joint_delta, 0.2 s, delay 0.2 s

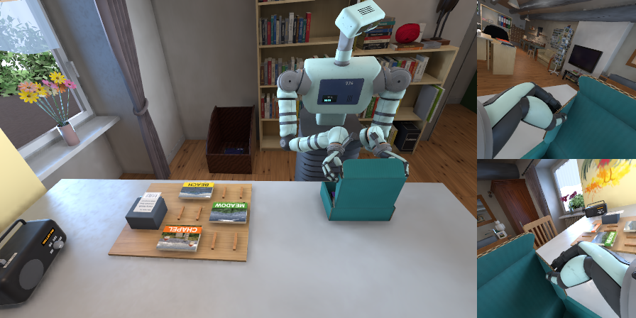R joints 30 3 -36 110 -12 -100 155, 542 -42 931, 81 39 -44, 44 -90 0, 1, tips 15 33 104, 17 48 106, 3 46 105. L joints 17 -2 -21 120 -21 -90 139, 526 151 931, 86 -25 -44, -28 -96 0, 1, tips 15 -33 103, 17 -47 105, 4 -46 106. Torso joints 226. Base. Camera 1234 -242 1494, -80 -20 -57, -18 98 -8

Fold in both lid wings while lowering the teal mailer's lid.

R505484496483487492511499t500510497i500488495m500496498 L512498488485497483527499t498492498i500509497m500508497 B500500500
